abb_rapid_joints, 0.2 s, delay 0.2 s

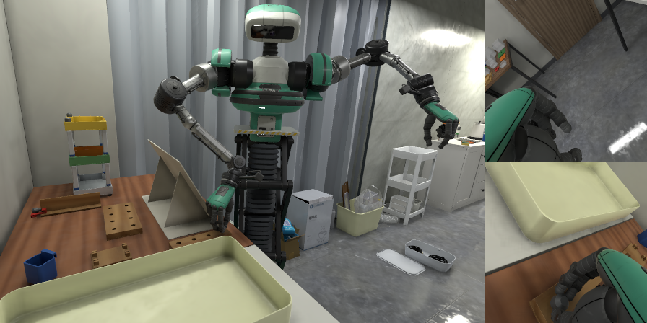R joints 71 34 -127 102 -159 72 -46, 390 -165 43, 1 0 -100, 87 -50 1, 15, tips 15 31 124, 24 60 126, 6 61 126, -10 40 59, -21 39 54. L joints 37 123 -59 119 79 -32 43, 341 534 344, 0 -1 -100, -91 -40 0, 11, tips 15 -28 124, 16 -65 125, 6 -43 74, -10 -41 66, -21 -39 60. Torso joints 414. Base. Camera 1199 -126 479, -97 2 -25, 1 100 4
T_ROB_R: MoveAbsJ [71.2,34.2,-126.9,102.2,-158.6,72.0,-46.2], vmax, fine, tool0;
T_ROB_R: g_MoveTo 14.5;
T_ROB_R: Set_thumb [15.2,30.9,124.3];
T_ROB_R: Set_index [23.8,60.4,125.7];
T_ROB_R: Set_middle [6.4,60.6,125.5];
T_ROB_R: Set_ring [-9.5,40.1,58.9];
T_ROB_R: Set_little [-20.7,39.2,53.5];
T_ROB_L: MoveAbsJ [36.8,123.1,-58.8,119.3,79.5,-31.7,43.3], vmax, fine, tool0;
T_ROB_L: g_MoveTo 11.2;
T_ROB_L: Set_thumb [15.4,-28.2,124.1];
T_ROB_L: Set_index [15.5,-65.4,125.0];
T_ROB_L: Set_middle [6.4,-43.5,74.3];
T_ROB_L: Set_ring [-9.7,-40.6,66.1];
T_ROB_L: Set_little [-20.9,-38.8,59.8];
Set_torso [414.2];
Set_base [0.0,0.0,0.0];

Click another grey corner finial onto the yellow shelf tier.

T_ROB_R: MoveAbsJ [79.7,40.7,-123.5,115.0,-151.3,80.2,-48.9], vmax, fine, tool0;
T_ROB_R: g_MoveTo 0.4;
T_ROB_R: Set_thumb [16.2,46.9,119.8];
T_ROB_R: Set_index [22.5,53.0,123.7];
T_ROB_R: Set_middle [6.2,53.2,122.6];
T_ROB_R: Set_ring [-9.6,40.6,57.2];
T_ROB_R: Set_little [-20.9,40.2,52.1];
T_ROB_L: g_MoveTo 11.7;
T_ROB_L: Set_index [15.4,-65.3,124.9];
T_ROB_L: Set_middle [6.4,-43.7,74.0];
T_ROB_L: Set_ring [-9.7,-40.7,66.1];
T_ROB_L: Set_little [-20.7,-38.8,59.8];
